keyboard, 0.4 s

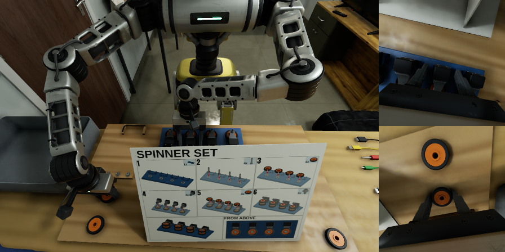R -296 569 174, 0 100 0, -100 0 5, 49. L -20 540 351, -1 96 -29, -100 0 3, 64. Base. Camera 593, -3 78 62, 100 4 0

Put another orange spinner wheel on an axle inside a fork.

R> d14 r24 w16 x10 L> d3 r28
